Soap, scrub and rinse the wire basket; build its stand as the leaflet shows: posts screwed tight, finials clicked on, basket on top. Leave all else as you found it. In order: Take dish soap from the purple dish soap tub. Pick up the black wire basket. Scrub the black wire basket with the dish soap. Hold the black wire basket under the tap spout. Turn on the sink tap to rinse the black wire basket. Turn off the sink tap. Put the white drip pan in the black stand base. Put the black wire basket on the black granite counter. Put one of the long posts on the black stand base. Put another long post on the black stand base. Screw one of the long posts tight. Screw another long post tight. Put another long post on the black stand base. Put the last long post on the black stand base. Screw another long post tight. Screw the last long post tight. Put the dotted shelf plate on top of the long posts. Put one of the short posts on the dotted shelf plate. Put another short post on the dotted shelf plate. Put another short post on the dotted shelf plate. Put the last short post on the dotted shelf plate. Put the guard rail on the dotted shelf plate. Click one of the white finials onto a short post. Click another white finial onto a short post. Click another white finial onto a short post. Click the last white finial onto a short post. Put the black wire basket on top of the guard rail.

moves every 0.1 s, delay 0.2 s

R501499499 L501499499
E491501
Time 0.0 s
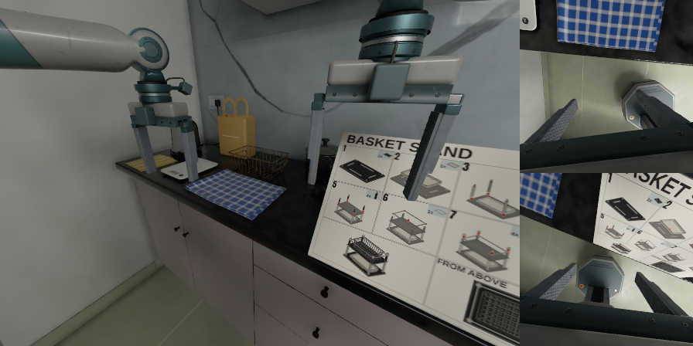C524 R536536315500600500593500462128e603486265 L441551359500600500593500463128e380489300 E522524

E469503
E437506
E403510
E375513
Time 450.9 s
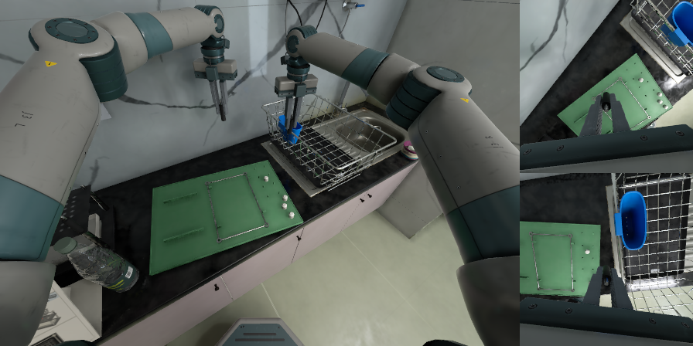C546 R529595407500600499598500521016e576539336 L462589413500600500598500483016e425524335 E500546

R510485508501503499500
hold
hold
hold
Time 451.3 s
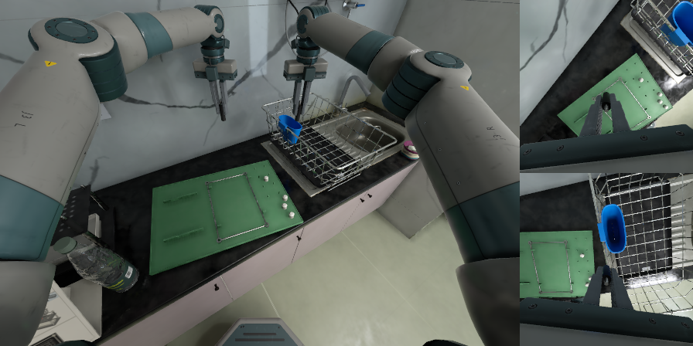C546 R534589412500600500599500517016e572535336 L462589413500600500598500483016e425524335 E500546

hold
hold
hold
R499500498
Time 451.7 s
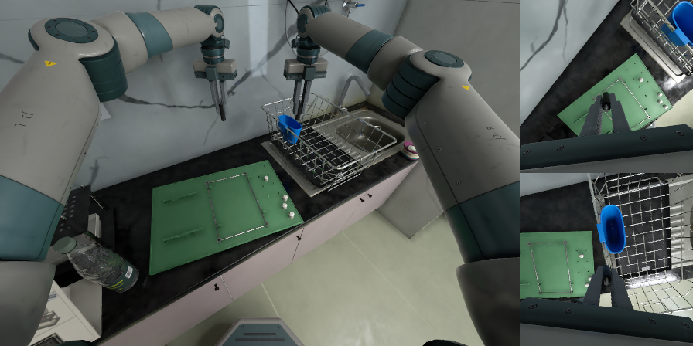C546 R534589412500600500599500517016e572535336 L462589413500600500598500483016e425524335 E500546

hold
hold
hold
B500501501
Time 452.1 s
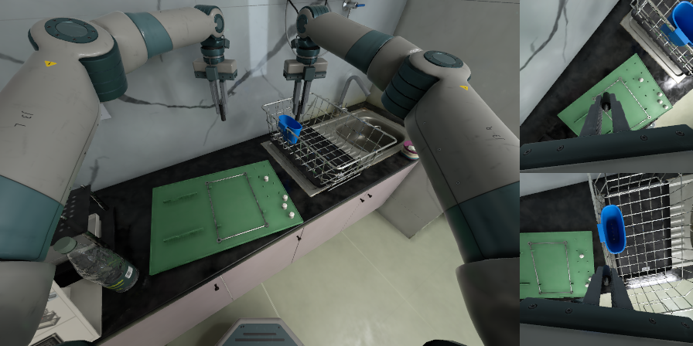C546 R534589412500600500599500517016e572535336 L462589413500600500598500483016e425524335 E500546

B496508507
B490522517
B484536528
B480546536
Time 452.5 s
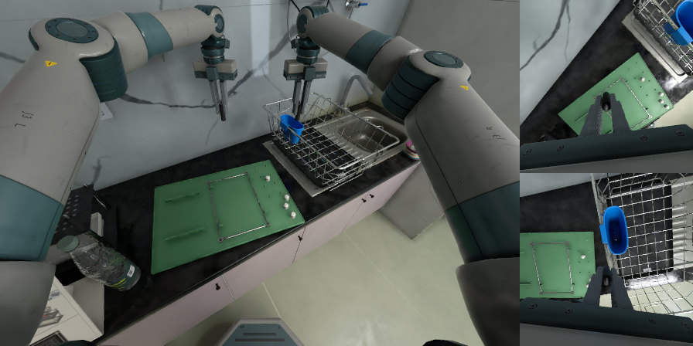C546 R533590412499600500599501517016e569535335 L461589412499600500598501482016e422524334 E500546

B477551540
B477550539
L504499498500501500500 B480543534
B486530524
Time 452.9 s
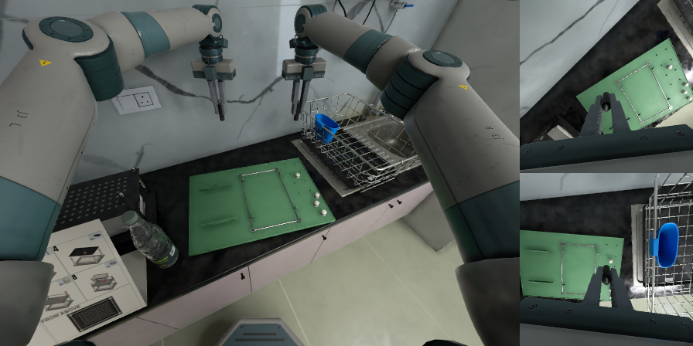C546 R533589412501600500599499517016e574535336 L462589412501600500598499483016e426524334 E500546

B493515513
B497509509
B496518515
B492534525
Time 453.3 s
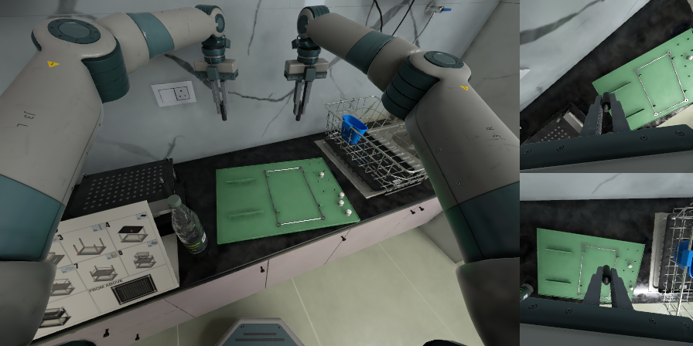C546 R535589413500600500599500517016e573535337 L463589413500600500598500482016e427524336 E500546

B488548534
B486555540
B486555540
B488547535
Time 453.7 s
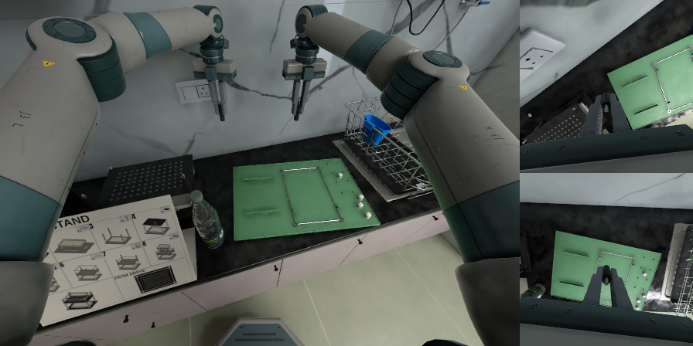C546 R532589412500600500599500517016e570534336 L460589412500600500598500482016e422524334 E500546

B491533525
B495516513
B498509508
B499517514
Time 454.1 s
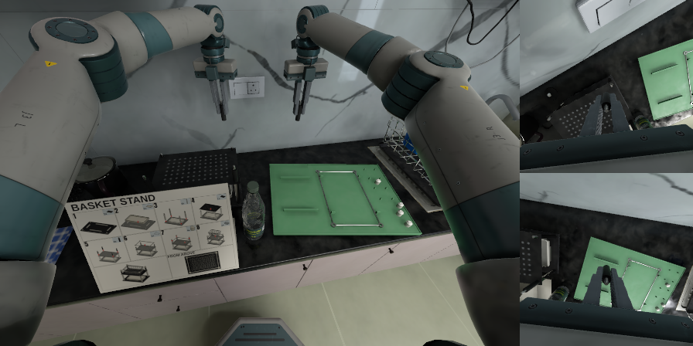C546 R535589412501600500599499517016e576535337 L464589413501600500598499482016e429524335 E500546

B498534525
B496548535
B496556540
B496557540
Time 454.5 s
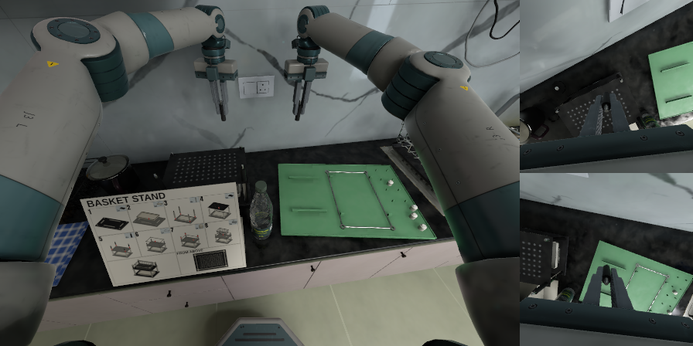C546 R531589412499600500599501517016e574535335 L460589412499600500598501482016e426524335 E500546

B496550535
B497536526
B498518515
hold
